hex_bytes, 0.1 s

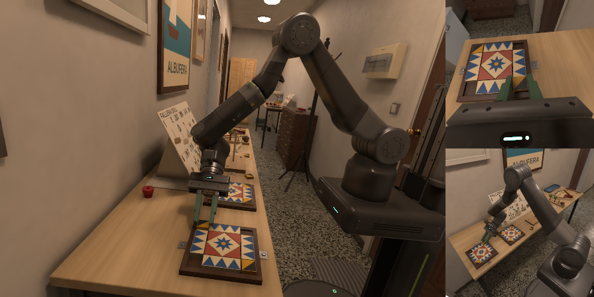R -16 349 510, -6 64 -77, -100 -1 7, 29. Camera 389, 3 29 96, 100 -9 0

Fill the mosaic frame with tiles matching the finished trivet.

7F8803802800800800A5F
